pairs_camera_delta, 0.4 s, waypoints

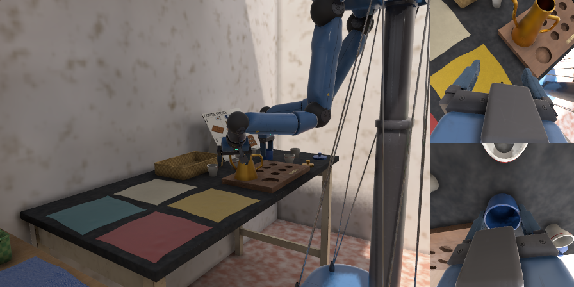R 289 53 1901, 3 98 18, 60 -16 78, 69. L 68 67 1303, -3 61 79, 100 -5 8, 94. Base. Camera 1255, -3 -98 -18

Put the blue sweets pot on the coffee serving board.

R: position x=+1 y=-49 z=-24 rotation rx=-0.2 ry=-0.4 rz=-0.1 grip=-6 | L: position x=+1 y=+0 z=+0 | base forward=+0 left=+0 turn_left=+0.0
